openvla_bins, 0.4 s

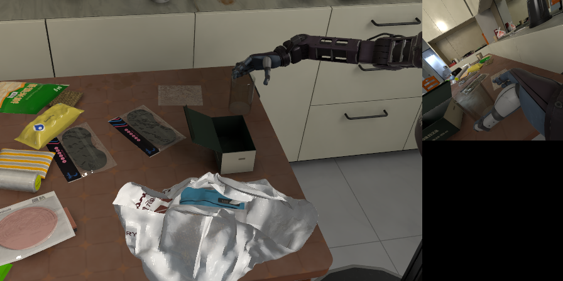R 115 -187 1523, -44 79 -43, -89 -33 30, 81, tips 13 -11 102, 17 87 105, 3 92 104, -11 92 101, -24 89 85. Base. Camera 1720, 6 -75 -65

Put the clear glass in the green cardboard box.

117 153 122 128 128 128 255 128 127 128 128 129 128 128 128 128 128 128 128 128 128 128 128 128 128
